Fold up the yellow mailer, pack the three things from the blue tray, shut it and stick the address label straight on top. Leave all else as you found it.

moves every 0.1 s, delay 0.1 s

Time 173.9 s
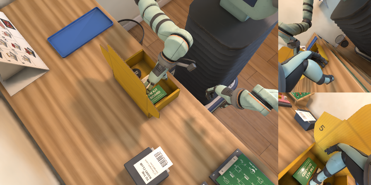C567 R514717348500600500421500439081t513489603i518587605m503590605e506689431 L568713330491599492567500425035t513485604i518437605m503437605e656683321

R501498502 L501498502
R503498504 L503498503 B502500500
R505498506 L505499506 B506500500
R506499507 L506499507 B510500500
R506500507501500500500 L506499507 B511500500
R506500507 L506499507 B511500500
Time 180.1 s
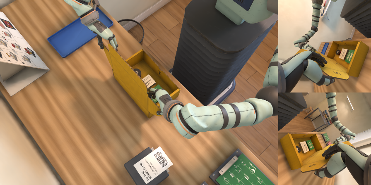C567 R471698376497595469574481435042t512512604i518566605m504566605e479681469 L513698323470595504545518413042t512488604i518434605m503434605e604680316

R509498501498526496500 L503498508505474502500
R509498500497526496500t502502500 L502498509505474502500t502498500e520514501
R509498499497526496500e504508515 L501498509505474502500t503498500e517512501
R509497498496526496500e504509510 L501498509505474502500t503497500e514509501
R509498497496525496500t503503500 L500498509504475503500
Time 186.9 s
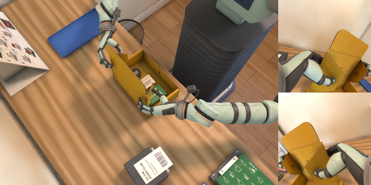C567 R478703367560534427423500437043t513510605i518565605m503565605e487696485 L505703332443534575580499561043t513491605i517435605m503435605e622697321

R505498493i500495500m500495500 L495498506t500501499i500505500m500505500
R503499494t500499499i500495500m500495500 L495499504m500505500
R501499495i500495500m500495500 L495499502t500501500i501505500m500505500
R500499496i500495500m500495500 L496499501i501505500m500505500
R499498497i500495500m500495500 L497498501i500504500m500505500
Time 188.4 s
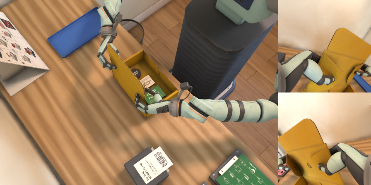C567 R478703362558535426421500438003t513528603i517543603m503544602e487697480 L501703333441534574578500562022t512485604i517451604m503450604e618697321

Rt501513496i499487495m500495499 Lt501489498i500509498m500507499
Rt501515495 Lt501489498i500510498m500507499
Ri498489495 Lt501488497i500509497m500507498
Rt501517494 Lt500488497i499509497m500506498
R501498501t501518493i496488494m501495498 Lt500488497i499509497m501506498
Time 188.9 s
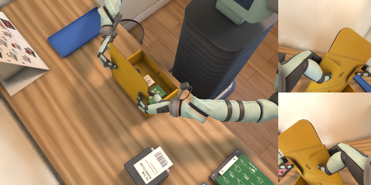C567 R478703362558535426421500438004t513526603i519541604m503543603e487697480 L501703333441534574578500562005t513476603i518459603m503458603e618697322

Rt501516494i497490495m501496498 Lt500488497i499509497m501506499
Rt501520493i497485494m501491497 Lt501486496i499511496m501507498
L501498501t501484496i499511496m500507498
Lt501482494i498512495m500508497
Lt501479493i499513494m500508497
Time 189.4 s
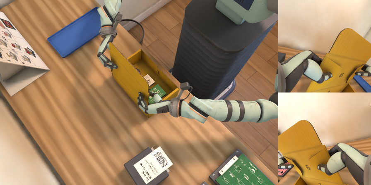C567 R478703362558535426421500438003t512525604i517540605m503541605e487697481 L501703333441534574578500562003t512477604i516461604m504461604e618697321

Rt501519494i499487494m501493496 Lt502477492i500514493m501509496
Rt501509498i500494498m500497499 Lt502476492
Rt500501500i500501500m500501500 Lt502475491m501509495
Rt500499500i500502500 Lt502473490i498514492
Rt500499499i499503500m500502499 Lt503473489i498515492m502510494
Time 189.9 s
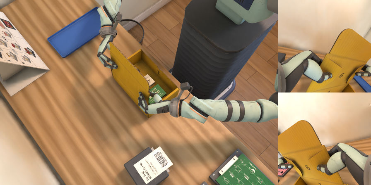C567 R478703362558535426421500438006t512523604i517540605m504542605e487697481 L501703333441534574578500562002t512477604i517462604m503461605e618697321

Rt500499499i500503500m500503500 Lt503472489
Rt500497499i500507501m500504500 Lt503471488i498516491
Rt500492500i500520499m500513500 Lt503470487m501511493
Rt501486500i500528497m500517500
Rt501480500i500525499m500520501 Lt503468486i497517490m501512493
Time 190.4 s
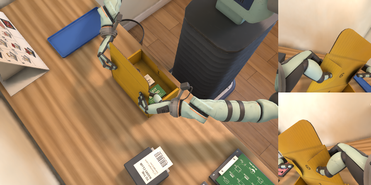C567 R478703362558535426421500438027t512514604i517554605m504553604e487697481 L501703333441534574578500562002t512476604i517462604m504462605e618697321

Rt502481499i501517499m500516501
Rt501485498i501507501m500511500
Rt502492499m500506500
R502498502t501497500
R503498505t502501501
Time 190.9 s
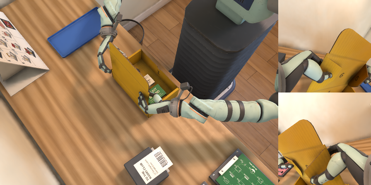C567 R478703362558535426421500438065t514493603i518571605m503570605e487697481 L501703333441534574578500562002t512476604i518462604m504462605e618697321

R502499508t501504501
R500499510t501506501
R496498513t500506501 Li497517490m501513491
R491498516t499506500
R488499517t499505500 Lt503471488i497515492m501512492
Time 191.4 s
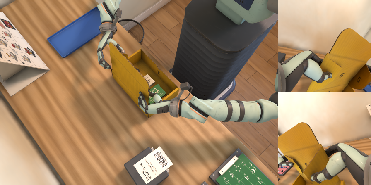C567 R476703368558535426421500438059t514500604i518571605m503570605e487695487 L501703333441534574578500562002t512477604i518462604m504462605e618697321

R486498518t499504500 Lt502475491i498512494m501510494
R486482516504500507500 Lt502477492i498511495
R488460511510501518500t499502500
R488448503514502523500t499503500 Lt502475491
R488446495516502524500t499504500 Lt502476491i498510495
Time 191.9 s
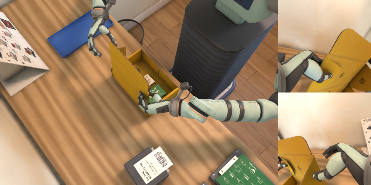C567 R468690375547555431421490439054t513504604i518571605m503570605e481680491 L501703333441534574578500562002t512477604i518463604m503462605e618697321

R488451483516503522500
R488456471516504520500
R493462462516504518500
R502468457515504516500
R515479455513503512500
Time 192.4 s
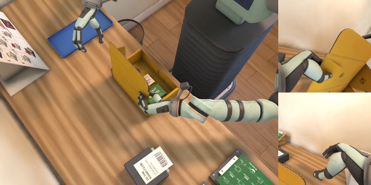C567 R462669359517586451423481439051t513507604i518571605m503570605e475659466 L500703333441534574578500562003t512477604i518462604m503462605e618697321

R528491456511502508500 Lt502474490i498512494m502511493
R535497456509502506500 Lt502471488i498514492m502512491
R536499457509502505500 Lt503468486i497516491m502513491
R536500457509502505500 Lt503468485
R536501457508502504500 Lm502513491
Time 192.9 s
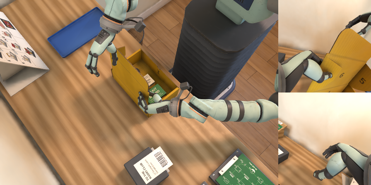C567 R478667335505595469423483439051t513507604i518571605m503570605e485649435 L501703333441534574578500562002t512476604i518462604m503462605e618697321

R528509468506501503500
R516520484503500502500
R507518496501500501500
R502507501
hold
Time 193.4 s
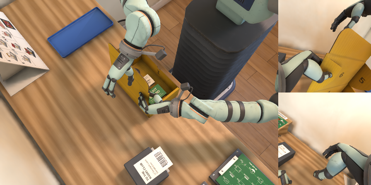C567 R486673326501597475422485439051t513507604i518571605m503570605e492650424 L501703333441534574578500562002t512476604i518462604m503462605e618697321

Lt502469486m502514490
Lt501476491i498511494m502512492
Lt501477492i498510495
hold
R500499503
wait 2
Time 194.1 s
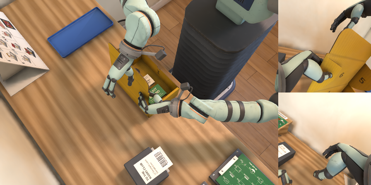C567 R486674326501597475422485439051t513507604i518571605m503570605e492650424 L501703333441533574578500562002t512477604i518462604m503462605e618697321

R510497510499499501500 L503498503499499499500t500479493i498509496m502510493
R518496518498497501500 L505498505502498496500t500490497i499504498m501505497
R517496518 L502500503516498485500t500501500i500499500m500500499
R515498515 L499503501530498474500m500499500
R513501512502500499500 L498505499532497471500t501500500i500496502m500499500
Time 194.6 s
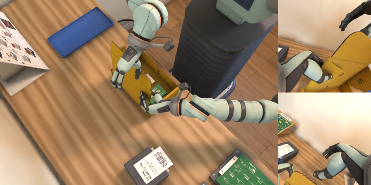C567 R493673332501596473424483437051t512507604i518571605m503570605e488651429 L502704333446528579573469561006t510481605i518464603m503460605e616691318

R511503511503500497500 L498505499529497473500t502500500m500499500
R511505510503500497500 L499504500524497478500t503499499i501493502m500497499
R511507510502500498500 L499504500519497482500t505501499i501484501m500488500
R511509510502500497500t500499501 L500504500515497484500t508504499i500480500m500479498
R510511509503500496500 L500503500513498487500t510508500i500478500m500473498
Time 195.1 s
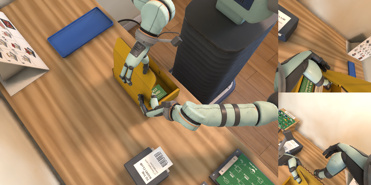C567 R499676337506597477423490437048t513510604i518571605m503570605e487651431 L501707333449513585547421540028t506489603i519450605m503448605e609684316

R509512508503500497500t499497500 L499502499511499490500t511508500i499485500m501478497
R509513507503500497500t499494500 L499501500508499492500t512506500m501484497
R508514506503499497500t499491500 L500501500506499493500t513504500m501492498
R507516506502499497500t498489500 L500501500505499494500t508494501m499500502
R505518504502500497500t498488500 L500501500504499495500t506494501m498504503
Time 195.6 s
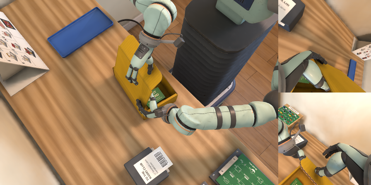C567 R503683341512598482423498436044t515514604i518571605m503570605e487654431 L501709333448508585534411529053t507496603i518435605m507426602e606682317

R503519502502500498500t496487500 L499501500504499496500m497505503
R501517501502500498500t496487500 L499501501503500497500t507493501
R500514501502500497500t496487499
R499509502t497492499 Lm497504501
R500503502 Lm497505500
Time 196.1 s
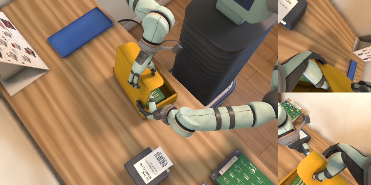C567 R504691341517598486423504436058t512500604i518571605m503570605e487658431 L501709332447507585532409527050t506494603i518435605m507428605e605682317

Rt498501500
Rt499503500 L501500503t506494501m497505500
R500500502499501502500t500505501 L501500503499502501500t506498501i500502500
R504501508495508508500t500506501 L500497503492509510500i500505500
R509503513491513513500t501507501 L501494504486515520500t505499501m497505500
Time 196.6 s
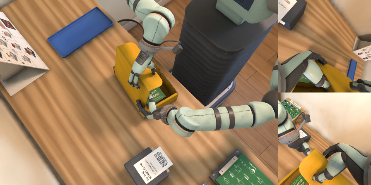C567 R504691342511598483420498440056t511502604i518571605m503570605e487658432 L501709333452508588539413529048t509494604i518436605m505431605e605683317

R510507511491510512500t501506500 L503493505486511520500i500505500m498505500
R510509507494504509500t501505500 L505495506488505516500i500505500m499505500
R510511506495501508500 L507496506489502515500i500505500m500505500
R510512506495500508500 L508497506489501517500t502500500i500505500m500501500
R511511506494500509500t501502500 L509498507488501518500i500505500
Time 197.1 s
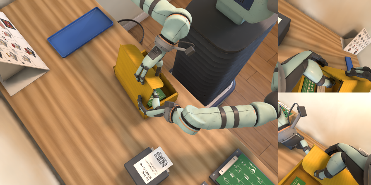C567 R509696346492595471417477449050t512509604i518571605m503571605e487661431 L504707335459515590569441542041t511493605i518444605m503435606e612691319

R513510507494500511500t502501500e504508495 L511499508487501520500i500505500
R514511508493500511500 L511500508485501523500i500505500
R514513508492500512500 L512501509482500525500i500506500
R515514508492500513500t502500500i500498500e509527496 L512502510480500527500i500506500
R514515508492500513500e511534498 L512503509477501529500t501496500i500502499m500502499
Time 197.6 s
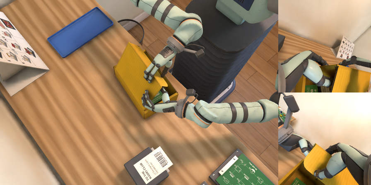C567 R516702349472586458425453454051t512508604i518572605m503572605e491669429 L510708339451523584585492552039t512493605i518450606m503434606e624706328

R511513506493500511500i499498501m500498500e510531500 L511503509470502528500t501485499i500509496m500505499
R508511504495500508500e509524501 L510502509464503526500t502473495i499515493m500509498
R506510504495500508500e508520501 L509502509460504525500t503467491i499521489m500511497
R506508504495500507500e507517501 L509502509462503523500t502476492i498521489
R504504503497500504500i501501499m500501500 L506502506477502514500t501482494i498526488m500511498
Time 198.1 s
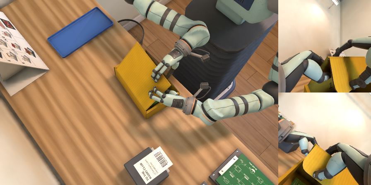C567 R520708351459576450434437459053t513505604i517570606m503570605e495683429 L515711342437546563573562528008t514471601i517456603m503446603e626721345

R501500501t500505500 L503500504492501505500
Rt500506501 L501500503t500484494i497526488m500507499
Lt500480492i497526486m500505499
Rt500508500
Rt500509500 Lt501478491
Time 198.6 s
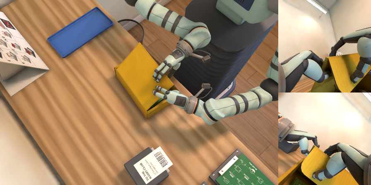C567 R521709352458575450435436459054t513504605i518571605m503571605e496684429 L516711342435547560570567523004t514474603i518460605m503455601e626722346

hold
Rt500509500
R499499501499500501500 L500501503
R503501503499499501500t500509499 L504504504498500501500
R505503504499498501500t500509499e501507504 L507507505496499503500
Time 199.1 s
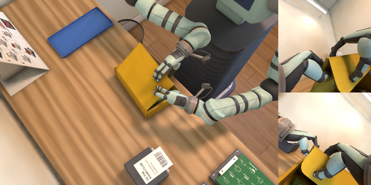C567 R521709352458575449435436459051t513508605i518571605m503571605e496684429 L517712342434547559570568523004t514474603i518460605m503456601e627723347

R504506503499498502500e502510505 L507507506495501505500
R502508502e503510504 L506507506493503505500t500477490
R500508501501500498500e501507504 L505508505493503505500
R499506500504500494500t499506500e500506504 L504507504493503505500
R499504500505500492500e500506505 L504507504493503505500
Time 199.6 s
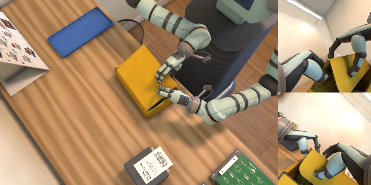C567 R523714353461578450434439456050t513508604i518571605m503571605e497690432 L519715344431547555562577513004t513474603i518460605m503456601e627726353

R498503500506500490500e499502504 L503507504494503504500
R499501500507500489500 L503506504494503503500
R501500502508501491500 L503507503495503503500
R504499509511504495500t500508500 L502506503496503502500i497522487
R506498513512505498500e511514498 L502504503496503501500
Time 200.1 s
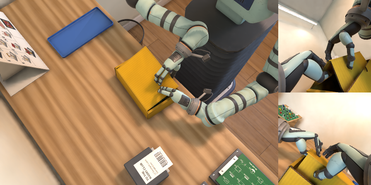C567 R524716355474590464424458450050t513508604i518571605m503571605e499693433 L520719344429546553556583503004t513474603i518460605m503456601e626727356

R504498509 Lt500477490i497523486
R502499503502501500500t500499500
Rt500495500
Rt500494500
hold
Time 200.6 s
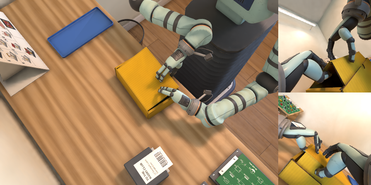C567 R525717357474592470423462450048t512510604i518571605m503571605e501695433 L521719345429547553556583501004t513474603i518460605m503456601e626727356

Lt499479492i497521488
Lt500490497i499510495
Lt500501500i500499500
Lm500499500
Lt500502499i501499500m500498500
Li500499500m500497500
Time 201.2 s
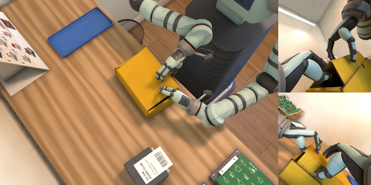C567 R525717357474592470423462450050t512508604i518571605m503571605e501695433 L521719345430547553556583501009t513477604i518457605m503455601e626727355

R500498502 Lt500503500i500497500m500495501
Lt500503500i500487500m500492502
Lt500502501i500485499m500493503
Li500484498m500494503
hold
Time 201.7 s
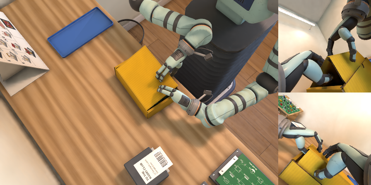C567 R525716357474592470423462450050t512508604i518571605m503571605e501695433 L521719345430547553556583500025t512482604i518443605m503446604e626727355

R500499503500499500500 L503498499t501496500i500501500m500498501
R501499506501498499500 L506497496499499500500t501490499i500509500m500501500
R500499508 L508496495t501485497i500513499m500503499
R498499508m500498500 L510495494t501487497
R496499508 L512495490
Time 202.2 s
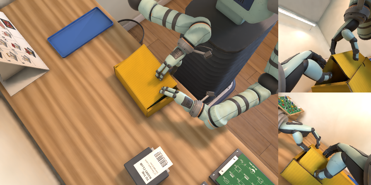C567 R525717359475592471423463448051t512508604i518571605m504572605e499696435 L524718342429548552556583500011t513472603i518449604m503447604e628726354

R496499507 L516495485t500500501i500501500
R498499504 L517496480t499508503i500494502m500496502
Rm500497500 L517497476500499500500i500493502
R501501502 L515493481501492497500m500497501
R503503503501500499500 L512487490503481493500t500503500m500499500
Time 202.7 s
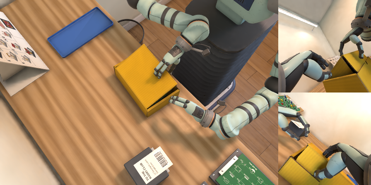C567 R524717361475592471423463448051t512508604i518571605m504572605e498696437 L533717331428549549558581504019t513476605i518445605m503444606e635724350

R506505505501500497500m499497500 L511484495504475491500
R507508507502500496500 L511483497504473492500e531498509
R507510506503500496500 L509485497503476493500e522499508
R505510505503500496500 L506487498502481495500
R503509503502500496500m500497499 L503491498501488497500
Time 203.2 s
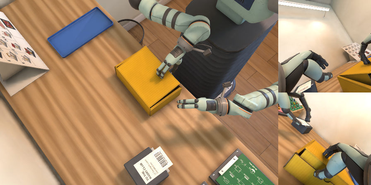C567 R527722363481595475421470447050t512508604i518571605m503571605e500699438 L538709327421558518560571536021t513477604i518444605m503444605e648725356

R502508503502500496500e499499501
R502507503502500497500e499498500
R501506502m501498500 L501499501500500500500
R501505501
R501502501
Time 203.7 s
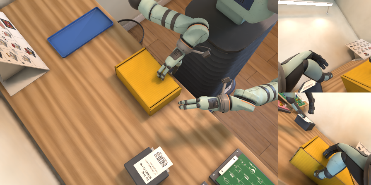C567 R528726364484596477420474446050t512508604i518571605m503570605e500699438 L538709326420559516559570539021t513477604i518444605m503444605e648725357

hold
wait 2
Rm500499501
L498501501500500499500e500498495
L494506502500500495500e499495489
L490512502501499491500e497493483
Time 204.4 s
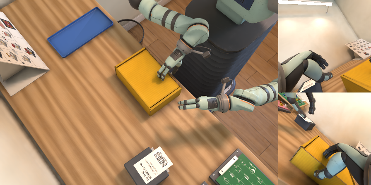C567 R528726364484596477420474446050t512508604i518571605m504570605e500699438 L537710327423561516562568539021t513477604i518444605m503444605e648725355

L487517500500498488500e496490477
Rm500500501 L486521495498495486500e495486472
L488523489496492485500e495481468
L491522482494489486500e495477465
L494517474491486489500e495473464
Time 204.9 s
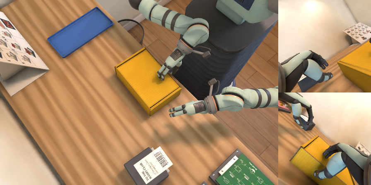C567 R528726364484596477420473446050t512508604i518571605m503570605e500699438 L530723321439579504572553544021t513477604i518444605m503444605e645716339

Rm500501500 L497509467488484494500e495470466
L500500462486484499500e496468468
L503492462485486503500e497467472
L504485466484490507500e499468476
L504481472485494509500e500471480
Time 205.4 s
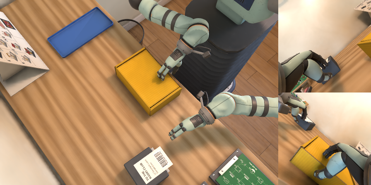C567 R528726364484596477420474446050t512508604i518571605m503570605e500699438 L531723300443575467560566546021t513477604i518444605m503444605e644698323

L505481479487497508500e500476485
R500500501 L504483485490499507500e501480489
Rm500501501 L502488491493501505500e500486493
L501493496497501503500e500493497
hold
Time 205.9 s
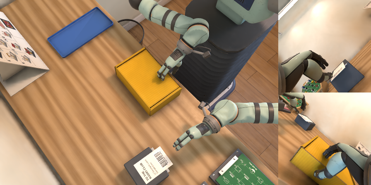C567 R528726364484596477420474446050t512508604i518571605m503570605e500699438 L532716292436562455551579535021t513477604i518444605m503444605e644689318

Rm501501501
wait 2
Rm500502501
Rt500501500i500498500m500500501 Lt500501500i500499500m500499500
R500494501t500505500i500494500m500495500 L497505499498500503500t500503500i500497500m500497500
R500484501 L493514497495500506500
R494475503500496500500t500505500i500495500m500494499 L489520494493500508500
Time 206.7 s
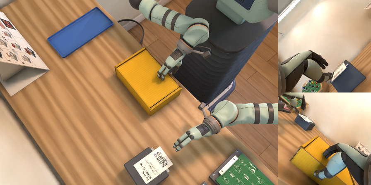C567 R528724364484596477420474446045t512510604i518568605m504568606e500699438 L531718291434559454548581534024t512479604i518442605m503442605e643694320

R487470506500491501500t501504500m500498500e477477507 L486524492493500509500e478528514
R476475511501485501500t500499500i500500501 L483518492495500507500
R465485515502478502500t500502500i500498500m500499500 L482508491497500503500
R460490516501474502500t501511498i499493499m500496499 L485501491
R460491516501473502500t500501500i500499500m500499500 L488498493
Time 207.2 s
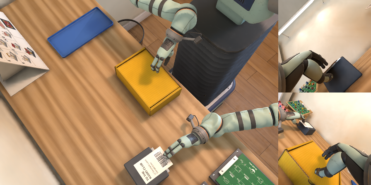C567 R515714368489596475439474425038t513514604i518564605m504565605e481681455 L522727285428547449539588526027t512480604i518441605m503441605e631702324

R460491516502472503500t500499500 L493498496500500500500
R460492516502472503500
R460492516501472502500
R460492516502472501500
R464492514501476501500e499453518
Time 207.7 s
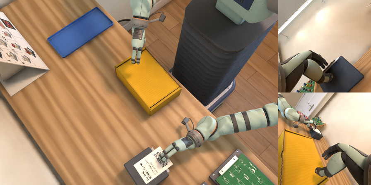C567 R494710377498597475487475404036t513515604i518564605m504564605e475658481 L520727283428547449539588526027t512480604i518441605m503441605e629702324

R471493510500482501500
R481494506500489501500
R492495502
Re500498498
R502499501500500501500
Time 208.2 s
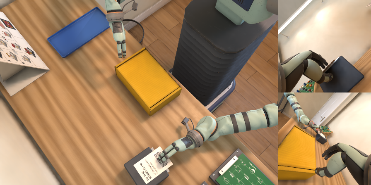C567 R483708381502597475510475404036t513515604i518564605m504564605e475647483 L520727283428547449539588527027t512480604i518441605m503441605e629702324

hold
hold
hold
hold
hold
R502499500
